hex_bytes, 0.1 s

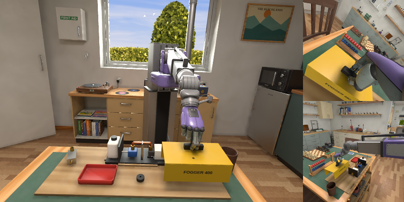R 166 304 507, -2 100 -1, 1 -1 -100, 11, tips 15 35 121, 23 61 122, 7 61 123, -8 28 65, -17 31 57. Base. Camera 758, 1 28 96, 100 -5 0

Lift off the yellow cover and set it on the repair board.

8057FC8B2800800800FFF800800800800800800800800800800800800800800800800800800
